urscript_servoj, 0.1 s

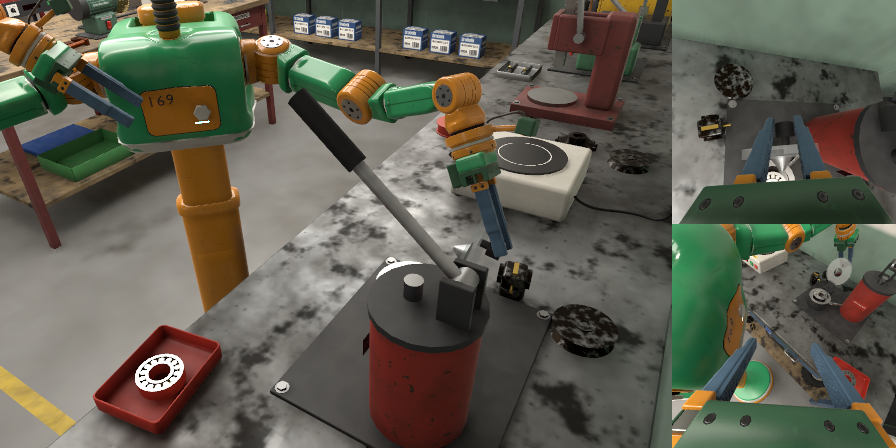R joints 70 58 -11 135 -48 89 2, 221 -70 328, 6 74 -67, 100 -7 2, 80. L joints 74 39 -12 38 29 -78 -152, 539 445 183, 54 16 -83, 70 -63 33, 28. Torso joints 852. Camera 1079 91 637, -81 16 -56, 22 98 -3
servoj([1.2149, 1.0108, -0.1932, 2.3648, -0.8415, 1.5585, 0.0371]) # right
rq_move(0) # right
servoj([1.2867, 0.6841, -0.2178, 0.6642, 0.5085, -1.3692, -2.6509]) # left
rq_move(167) # left
set_torso([0.852])

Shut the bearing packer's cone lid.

servoj([1.2176, 1.0099, -0.1946, 2.3651, -0.8415, 1.5583, 0.0388]) # right
servoj([1.2530, 0.6963, -0.2074, 0.7267, 0.5187, -1.3953, -2.6357]) # left
rq_move(195) # left
